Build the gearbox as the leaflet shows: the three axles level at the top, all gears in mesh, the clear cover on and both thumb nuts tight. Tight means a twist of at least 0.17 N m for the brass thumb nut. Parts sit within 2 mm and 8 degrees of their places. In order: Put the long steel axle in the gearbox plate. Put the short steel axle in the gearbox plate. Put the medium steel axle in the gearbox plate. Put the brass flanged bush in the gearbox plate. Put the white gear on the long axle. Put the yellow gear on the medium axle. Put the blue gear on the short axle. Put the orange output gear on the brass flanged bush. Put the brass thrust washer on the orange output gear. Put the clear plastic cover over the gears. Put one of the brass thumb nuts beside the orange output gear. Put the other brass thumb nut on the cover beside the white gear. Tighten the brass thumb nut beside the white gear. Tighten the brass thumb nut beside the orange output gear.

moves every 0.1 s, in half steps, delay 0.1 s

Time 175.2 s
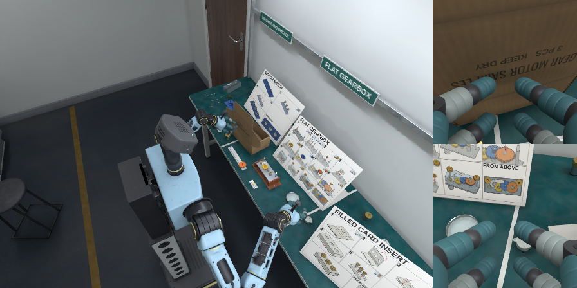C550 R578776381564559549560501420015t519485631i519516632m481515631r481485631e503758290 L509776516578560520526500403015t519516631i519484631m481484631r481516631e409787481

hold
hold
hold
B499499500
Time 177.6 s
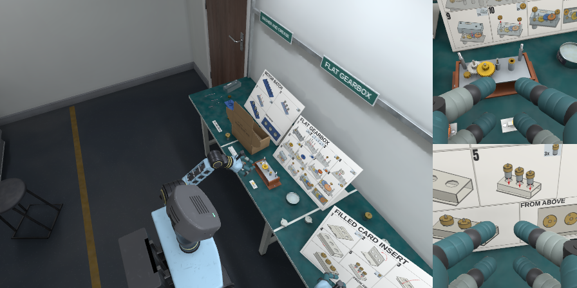C550 R598777304565560546557500418015t519485631i519516632m481515631r481485631e521758218 L528776441577560521526500403015t519516631i519484631m481484631r481516631e427787409

B500463500
B500474500
B500485500
B501491500
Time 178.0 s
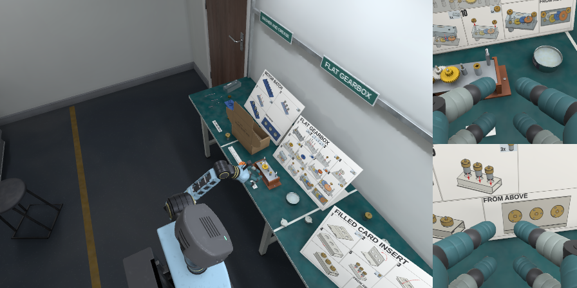C550 R604777291565560546557500418015t519485631i519516632m481515631r481485631e528758203 L535776428577560521526500403015t519516631i519484631m481484631r481516631e433787394

B506486500
B513474500
B517464500
B517464500
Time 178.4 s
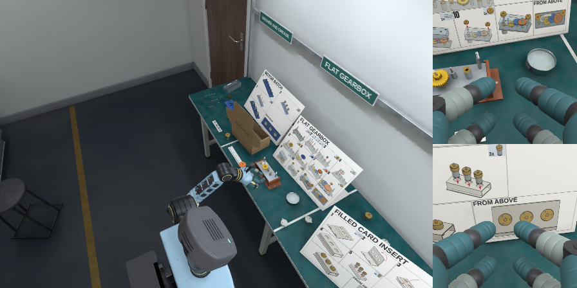C550 R612776285566560545557499418015t519485631i519516632m481515631r481485631e536758195 L542777422578560520526499403015t519516631i519484631m481484631r481516631e442787386

B512474500
hold
hold
hold
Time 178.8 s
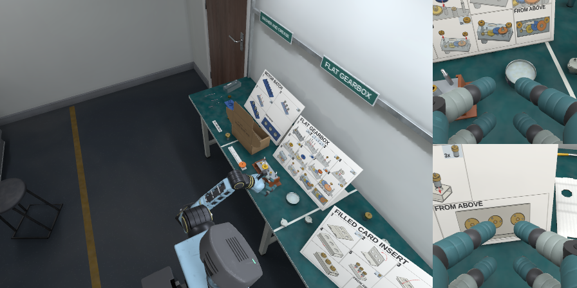C550 R619777278565560546557500418015t519485631i519516632m481515631r481485631e542758190 L549776416577560521526500403015t519516631i519484631m481484631r481516631e448787381

R498498501
hold
hold
hold
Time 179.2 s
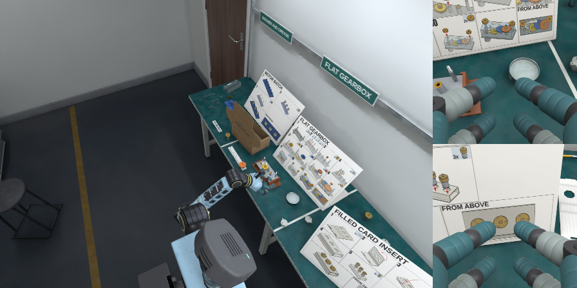C550 R618777279565560546557500418015t519485631i519516632m481515631r481485631e542758191 L548776417577560521526500403015t519516631i519484631m481484631r481516631e448787382

hold
hold
hold
hold
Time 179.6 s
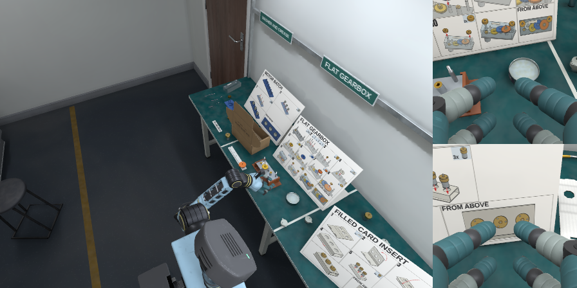C550 R617776279566560546557500418015t519485631i519516632m481515631r481485631e542758191 L548776417578560521526500403015t519516631i519484631m481484631r481516631e448787382

R499502475500506500500t500498500i500502500m500502500r500498500
R499508450500512500500
R499524416501524497500
R501542391501536497500
